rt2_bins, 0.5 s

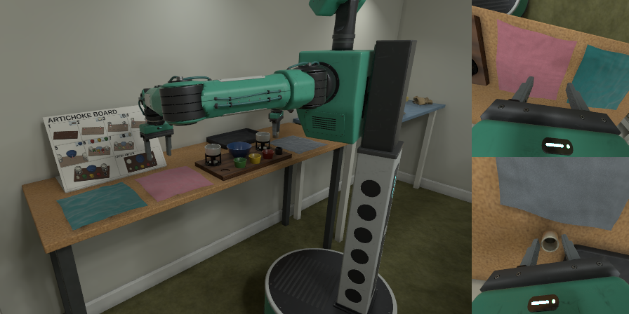R 506 -421 34, -1 0 -100, -12 99 0, 46. L 561 428 140, 0 0 -100, 27 96 0, 68. Base. Camera -270 1142 523, 53 -77 -35, -83 -56 -1

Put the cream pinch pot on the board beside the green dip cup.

0 128 128 128 129 127 128 171 128 128 128 128 128 128 97 128 128 128
